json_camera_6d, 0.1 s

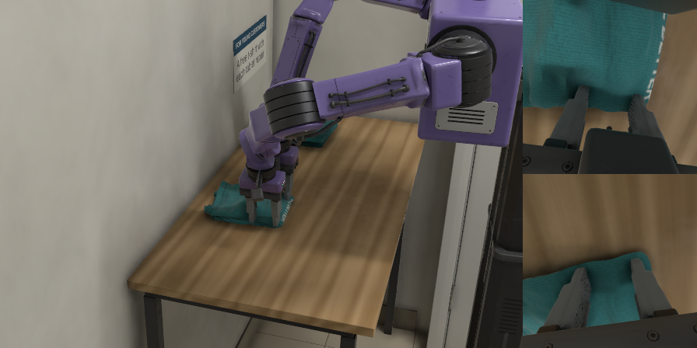R 38 44 1751, 1 87 50, 95 14 -26, 46. L 7 100 1641, 5 81 59, 96 13 -26, 46. Base. Camera 842, 1 -90 -45
{"right": {"position": [0.038, 0.044, 1.751], "rotation": [0.301, -0.476, 0.826, 0.953, 0.145, -0.264], "gripper": 0.046}, "left": {"position": [0.007, 0.100, 1.641], "rotation": [0.290, -0.572, 0.767, 0.956, 0.132, -0.263], "gripper": 0.046}, "base": [0.000, 0.000, 0.000]}

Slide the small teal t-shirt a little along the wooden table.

{"right": {"position": [0.037, 0.045, 1.752], "rotation": [0.302, -0.476, 0.826, 0.953, 0.145, -0.265], "gripper": 0.046}, "left": {"position": [0.005, 0.101, 1.642], "rotation": [0.290, -0.571, 0.769, 0.956, 0.132, -0.262], "gripper": 0.046}, "base": [0.000, 0.000, 0.000]}
